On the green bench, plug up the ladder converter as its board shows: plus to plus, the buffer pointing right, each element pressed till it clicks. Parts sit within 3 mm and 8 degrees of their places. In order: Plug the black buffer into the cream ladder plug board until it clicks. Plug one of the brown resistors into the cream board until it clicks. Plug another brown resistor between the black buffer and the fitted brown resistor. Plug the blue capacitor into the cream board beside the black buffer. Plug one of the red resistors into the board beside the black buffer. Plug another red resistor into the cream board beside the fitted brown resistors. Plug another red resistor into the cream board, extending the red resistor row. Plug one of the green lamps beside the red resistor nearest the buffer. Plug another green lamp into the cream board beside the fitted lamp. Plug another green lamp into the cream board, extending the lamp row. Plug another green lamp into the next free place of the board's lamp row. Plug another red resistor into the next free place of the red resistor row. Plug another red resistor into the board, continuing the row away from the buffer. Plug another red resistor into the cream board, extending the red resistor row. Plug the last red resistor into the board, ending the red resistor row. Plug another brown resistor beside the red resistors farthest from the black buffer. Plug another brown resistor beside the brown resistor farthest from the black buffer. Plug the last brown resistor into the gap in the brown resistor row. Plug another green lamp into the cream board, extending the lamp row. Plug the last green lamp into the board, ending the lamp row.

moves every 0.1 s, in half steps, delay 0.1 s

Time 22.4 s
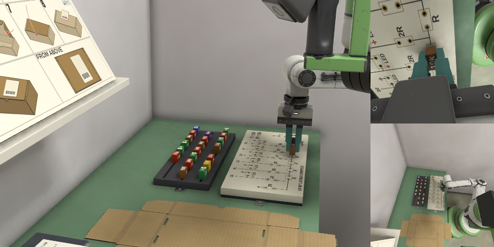C517 R575628588500600500597500474015e658570563

R500506500
R500512500
R500518500
R500520500
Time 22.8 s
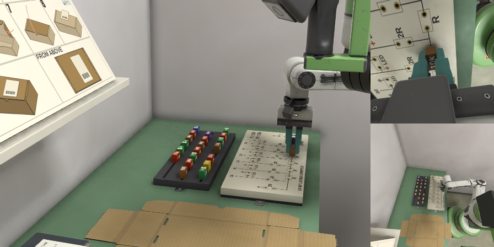C517 R575629588500600500597500474015e658571563

R500526500
R500532500
R500526500
R500516500
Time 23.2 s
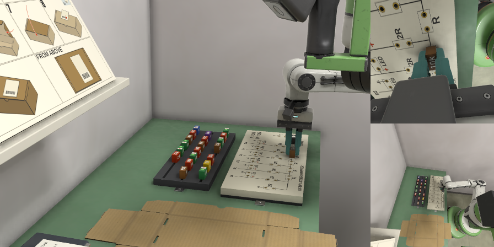C517 R575630588500600500597500474015e658572562

R500506500
R500498500
R500496500
hold
